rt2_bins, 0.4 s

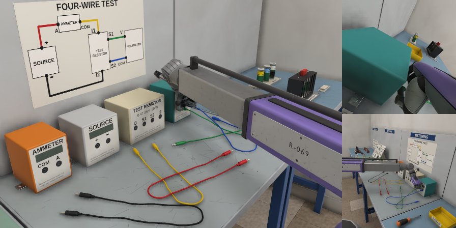R 587 -683 53, 18 -9 -98, -46 -89 0, 0, tips 13 38 104, 19 56 104, 7 32 69, -8 28 64, -17 31 56. Base. Camera 304 426 532, 26 -88 -40, -96 -28 0

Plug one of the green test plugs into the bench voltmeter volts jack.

0 124 129 127 128 128 128 255 124 116 135 125 140 136 128 128 128 128 128 129 128 128 128 128 128 128
